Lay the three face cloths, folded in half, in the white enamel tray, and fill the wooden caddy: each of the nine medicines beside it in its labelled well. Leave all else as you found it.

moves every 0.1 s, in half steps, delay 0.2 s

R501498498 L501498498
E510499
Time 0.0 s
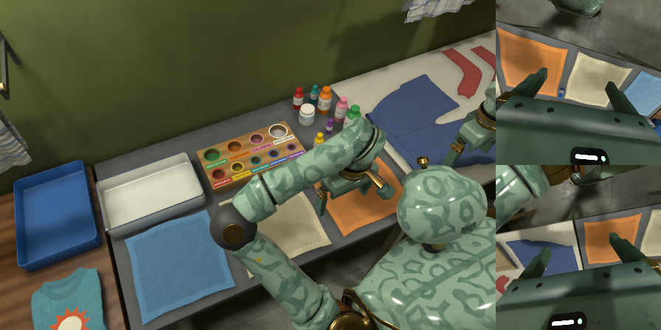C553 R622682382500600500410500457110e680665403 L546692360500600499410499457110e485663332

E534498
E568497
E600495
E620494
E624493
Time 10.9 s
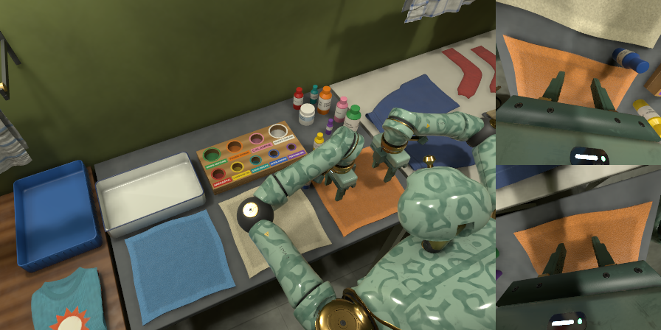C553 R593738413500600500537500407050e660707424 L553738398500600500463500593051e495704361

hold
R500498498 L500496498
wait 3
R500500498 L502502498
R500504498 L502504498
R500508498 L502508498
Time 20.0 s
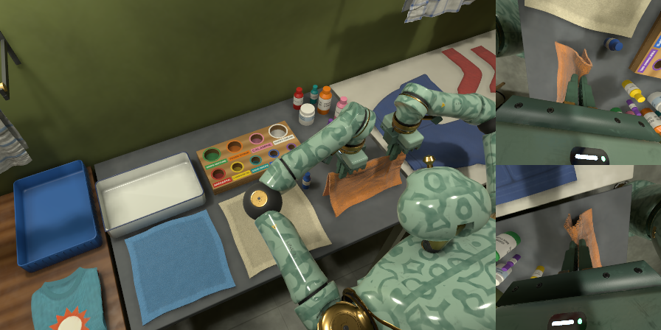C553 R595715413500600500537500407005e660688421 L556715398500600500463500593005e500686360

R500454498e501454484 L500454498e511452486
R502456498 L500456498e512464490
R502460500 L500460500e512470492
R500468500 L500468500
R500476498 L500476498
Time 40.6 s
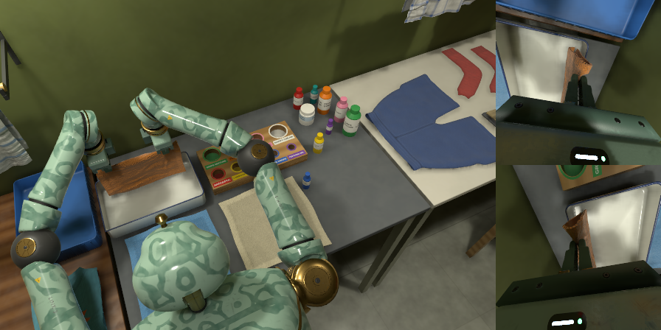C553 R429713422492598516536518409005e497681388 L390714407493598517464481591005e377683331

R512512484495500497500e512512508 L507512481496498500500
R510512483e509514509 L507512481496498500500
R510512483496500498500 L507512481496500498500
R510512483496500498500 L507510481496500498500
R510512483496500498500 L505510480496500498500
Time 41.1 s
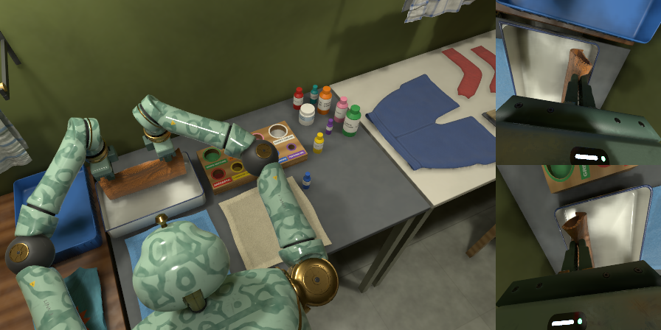C553 R430717417494599513537514408005e500685390 L392718402495599513463486592005e373686329

R510512483496502498500 L505512480496500500500
R510512485496502498500 L507512481496500500500
R510512485497500496500 L507512481
R510512483497500496500 L506512483496500498500
R510514483496500498500 L506512483
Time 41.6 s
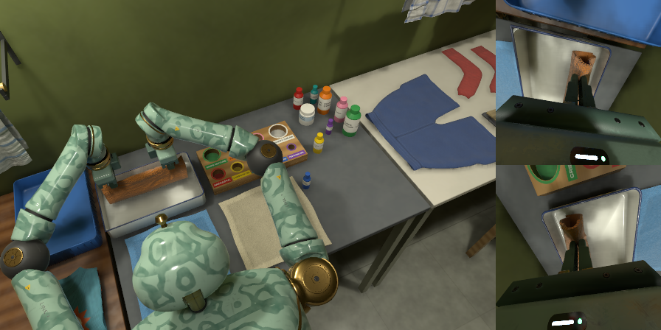C553 R432721413495599509537510408005e502687392 L393721398496599510464489593005e370688327

R510514483496500498500 L507514481496500498500
R508514484 L504514482496498500500
R508514484496500498500 L506514483496498500500
R510514485496500498500 L506514483496500498500
R510514485496500498500 L506514483496500498500
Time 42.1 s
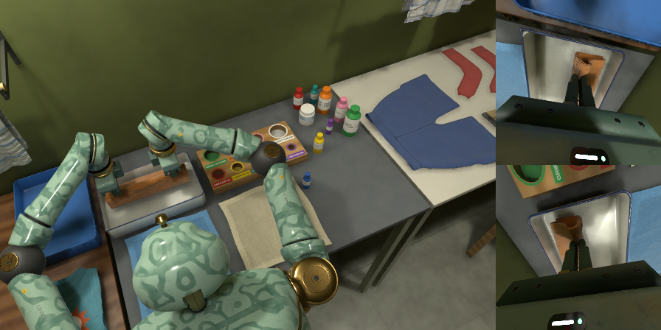C553 R434725408497600507537508408005e505690393 L395725394497600507463492593005e367690326

R510514485496500498500 L506514483
R510514485 L506514483496500500500
R508514484497502496500 L506514483
R508514484497500496500 L506514483498500499500
R509514482496500498500 L506514483496500498500
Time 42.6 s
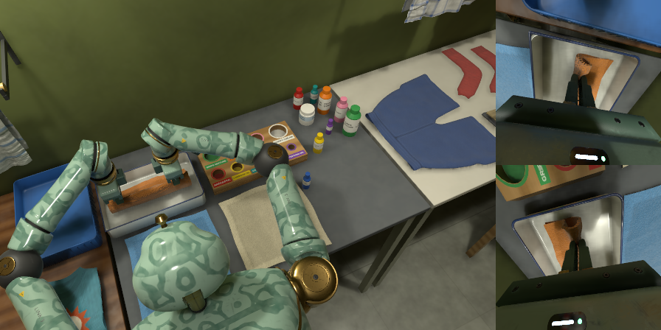C553 R436730405497600504537505407005e506693394 L397730389498600504463496593005e365693325

R510514485 L506514483
R510516485496500498500 L507514486
R508516484 L505514485498500499500
R509514486496500498500 L505512485496500498500
R508512488 L505512485
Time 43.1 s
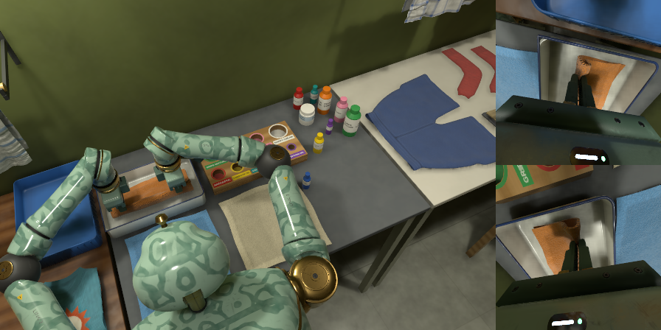C553 R437734400499600501537502407005e508696395 L398734386499600502463498593005e363697324

R508510488 L505510489
R505508489 L504506491
R505504494 L503504493497500501500
R504502497
L501500498
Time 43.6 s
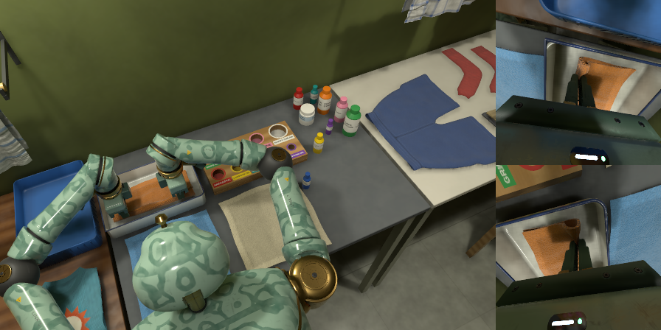C553 R438738398499600500537500407005e509699396 L399738383500600501463499593005e362698323

hold
hold
hold
R504498497 L501498494
R505498494 L502500492
R503500493 L502500492
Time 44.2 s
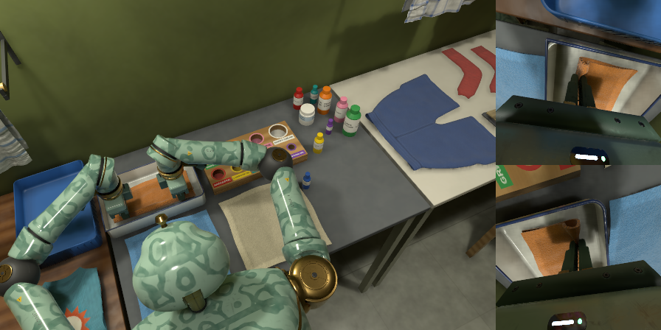C553 R439738397499600500537500407005e509699396 L399738382500600500463500593005e362698323

R503500495
L500498496
R504498497
hold
hold
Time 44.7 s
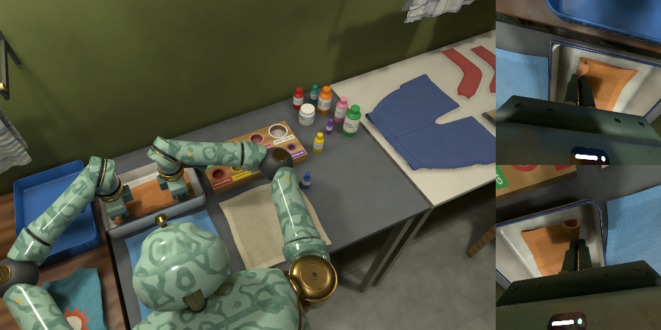C553 R439738396499600500537500407005e510699396 L400738381500600500463500593005e361699322

R503498499498500499520 L501498498500500500521
hold
hold
hold
hold
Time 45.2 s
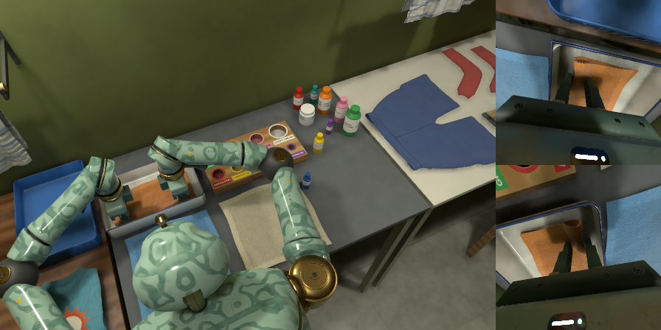C553 R439738396499600499537499407025e510699396 L400738381500600500463500593026e361699322

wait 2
R499496497 L501498498
R500494496 L502496496
R503490493 L502490492
R504488491 L503486490
R504482491 L504480491
R503476493 L503476493
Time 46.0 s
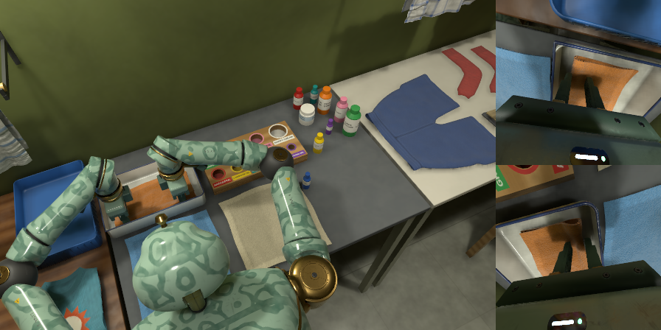C553 R440737395499600499537500407025e510698396 L400737380500600500463500593026e361698322

R503472495 L503472493
R501470494 L503470495
R501468494 L503470495
R503468493 L503468495
R503470493 L503468493
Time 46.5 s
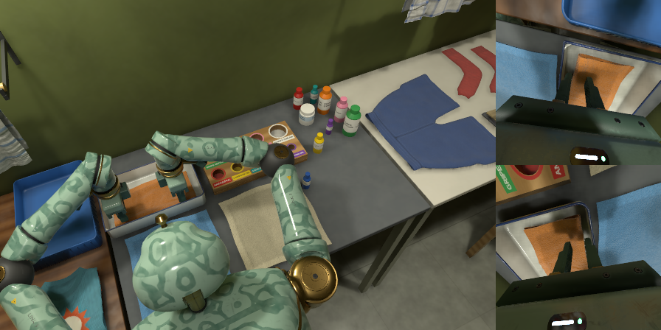C553 R440729394500600499537500407025e510693395 L401729379500600500463500593026e361693321

R503470493 L503470493
R503470493 L503472490
R503470490 L503470488
R504470487 L504470487
R505470485 L505470485
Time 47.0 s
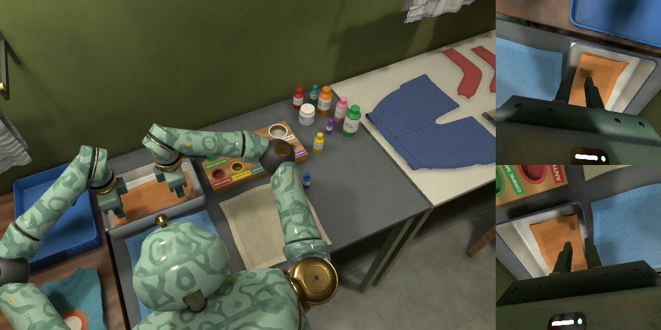C553 R441721392500600499537500407025e510688394 L401722376500600500463500593026e362688320

R504474482 L505474480
R504476478 L506476478
R507480477 L506480478
R507486477 L507484477
R507488477 L508488475
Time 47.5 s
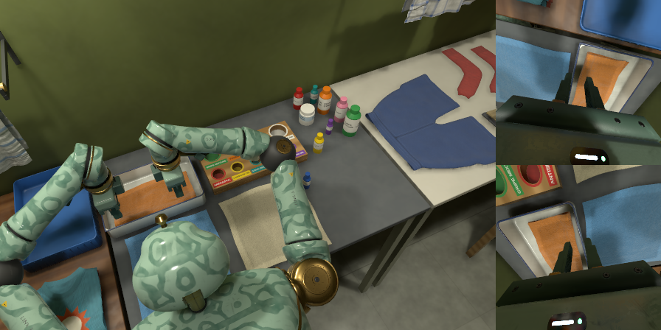C553 R442715387500600500538500407025e510684393 L403715372500600500464500593026e361684318

R509488473 L508490475501498498500
R509490473 L508492475
R508494475 L508494475500500500500
R506496478 L509494478
R507496481 L507496481
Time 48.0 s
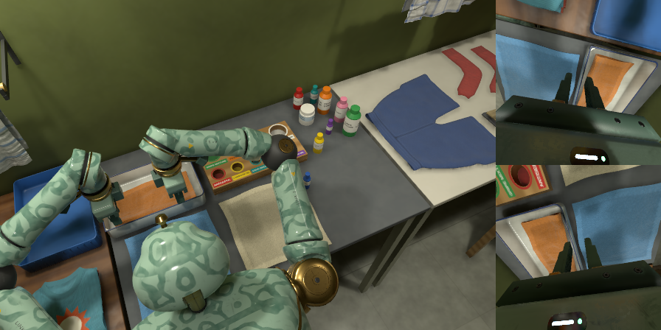C553 R444713380500600500537500407025e511683393 L405713365500600501463499593026e359683315

R504498487 L504498487
R502498492 L503498493
L502498496
hold
hold
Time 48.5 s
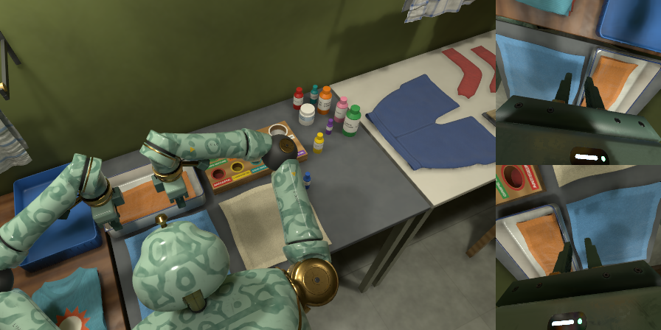C553 R445712377500600500537500407025e511683393 L406712362500600500463500593026e358683314

R503500493500500500526 L504500495500500500525
R508500488 L508500488
R514502480 L514502480
R518504471 L519506474
R523508467 L523508467
R524512465 L525512463
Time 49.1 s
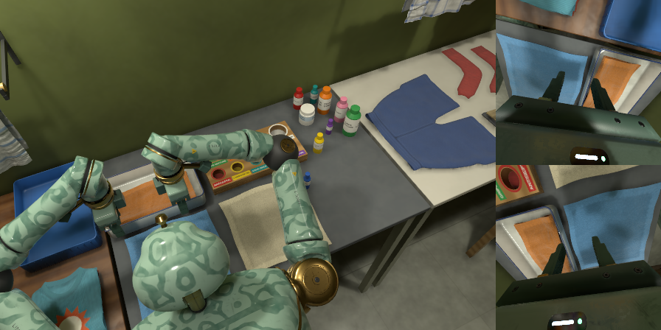C553 R447713374500600500537500407051e512684393 L408713359500600500463500593051e358685314

R524514465 L524516465
R522516464 L523516467
R521518466e499526506 L522518468
R519520469e501528507 L521520470
R518522471e499528506 L520522472
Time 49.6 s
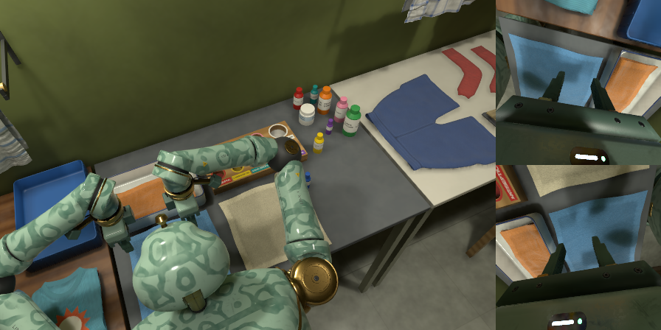C553 R453717365500600500537500407051e514689395 L414717350499600501463499593051e357689315

R518526471 L518526473
R516530472 L517530475
R515532474 L517534475499500497500e498538508
R513536477 L516536477e500540509
R511540481 L511538481e501536507
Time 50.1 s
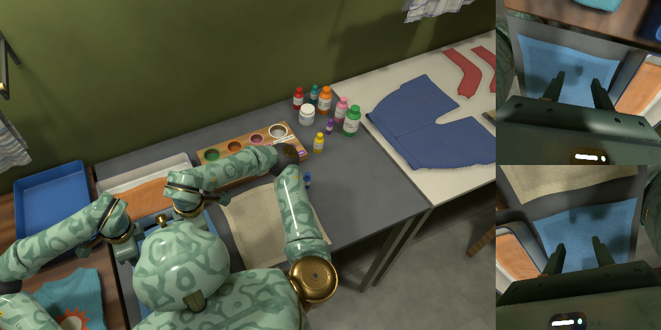C553 R458725358500600500537500407051e513697396 L419725343499600501463499593051e356697317

R510540485 L509538486
R506538487 L506538487
R504536491 L504536491
R503532493 L503532495
R502522496 L502524496
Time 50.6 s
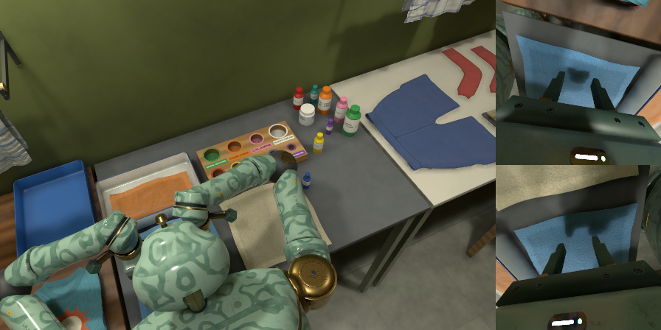C553 R461736354500600500537500407051e513706397 L421736339500600500463500593051e356706318

R501514498 L501514498
R501510498 L501508498
R501508498 L501508498
R500508500 L500508500
R500508500 L500508500
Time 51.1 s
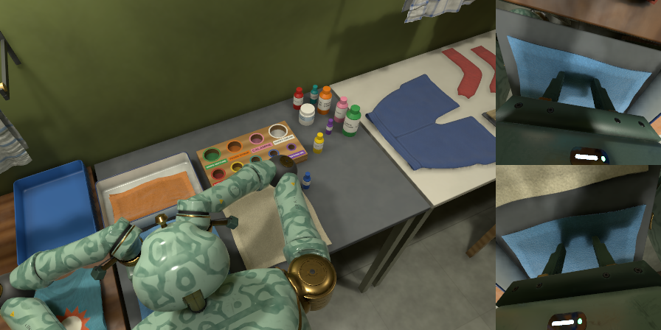C553 R461741353500600500537500407051e513709397 L421741338500600500463500593051e356709317

R501508498 L501508498
R501506498 L501508498
hold
R501500498500500500497
R501500498500500500496
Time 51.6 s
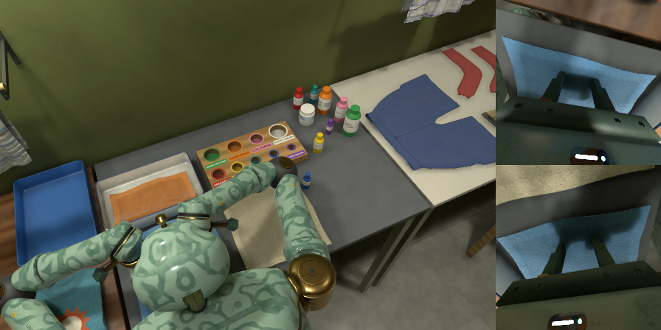C553 R461743353500600500537500407051e513711397 L421744338500600500463500593050e356710317

hold
R500500500500500500503
hold
hold
hold
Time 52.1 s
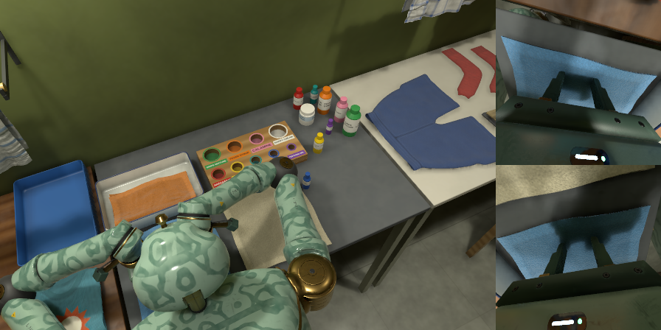C553 R461743353500600500537500407050e513711397 L421744338500600500463500593050e356710317

L500502500
R501502498 L500504500
L501504498
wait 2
R500500500500500500497 L500504500500500500497
hold
R501502498500500500497 L500504500500500500497
hold
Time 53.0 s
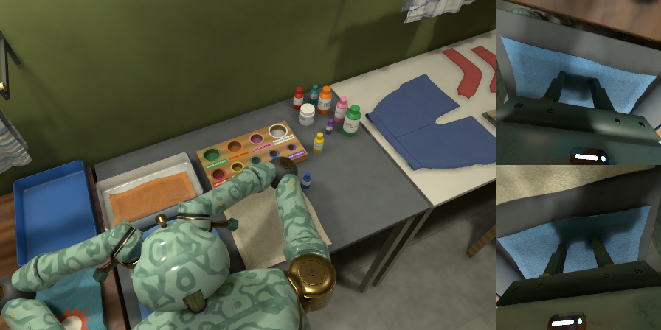C553 R461743353500600500537500407047e513711397 L421744338500600500463500593049e356710317

R500500500500500500497 L501504498500500500497
hold
R500502500500500500497 L500504500500500500497
hold
R501500498500500500497 L500504500500500500497
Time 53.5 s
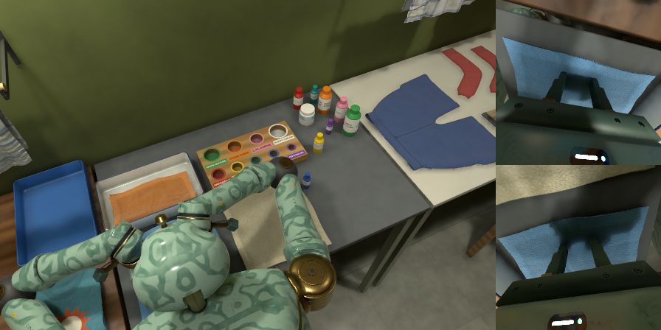C553 R461743353500600500537500407040e513711397 L421744338500600500463500593042e356710317

hold
R500502500500500500497 L500504500500500500497
hold
R500500500500500500497 L500504500500500500497
hold
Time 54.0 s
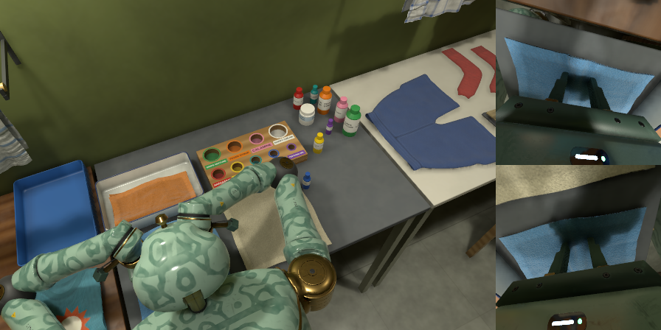C553 R461743353500600500537500407035e513711397 L421744338500600500463500593039e356710317

R500502500500500500497 L501504498500500500497
hold
R501500498500500500497 L500504500499500502497
hold
R500502500500500500497 L500504500500500500497
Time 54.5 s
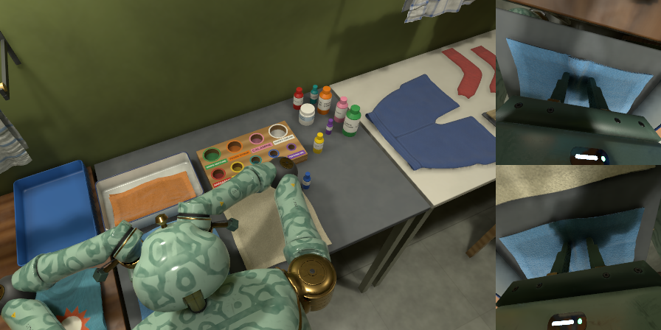C553 R461743353500600500537500407027e513711397 L421744338500600500463500593033e356710317

hold
R500500500500500500497 L501504498500500500497
hold
R500502500500500500497 L500504500500500500497
hold
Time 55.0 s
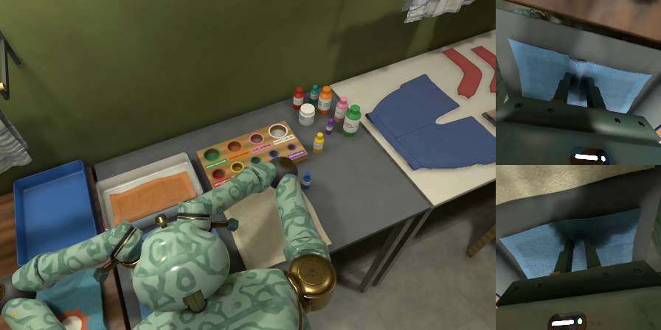C553 R461743353500600500537500407022e513711397 L421744338500600500463500593029e356710317

R500500500500500500497 L500504500500500500497
hold
R500502500500500500497 L501504498500500500497
hold
R503500499500500500497 L500504500500500500497
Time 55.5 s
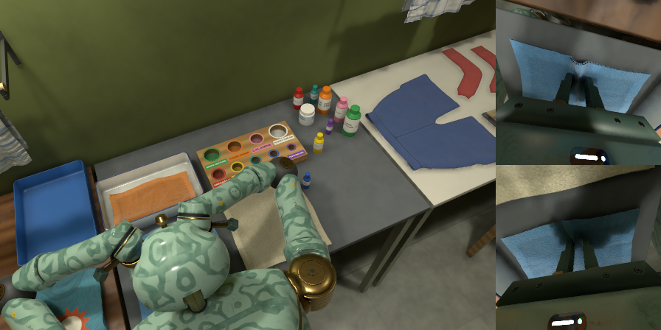C553 R461743353500600500537500407015e513711397 L421744338500600500463500593023e356710317

hold
R500502500500500500497 L500504500500500500497
hold
L499504497500500500497
hold
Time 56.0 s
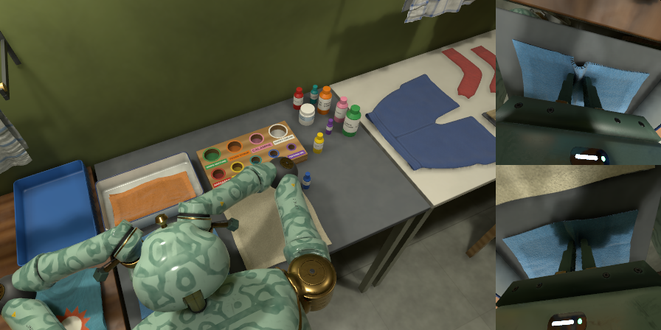C553 R461743353500600500537500407012e514711397 L421744338500600500463500593019e356710317

L500504500500500500497
hold
L501504498500500500497
hold
L498504499500500500497
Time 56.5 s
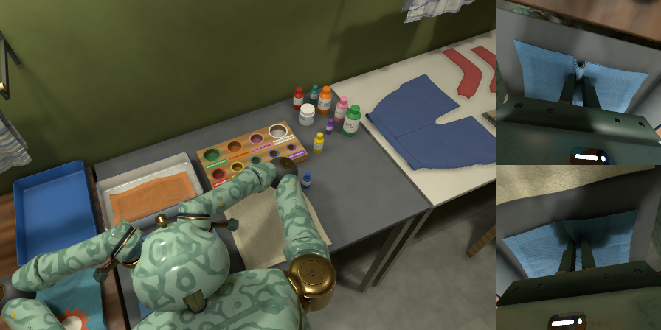C553 R461743353500600500537500407012e513711397 L421744338500600500463500593014e356710317

hold
L501504498500500500497
hold
hold
hold
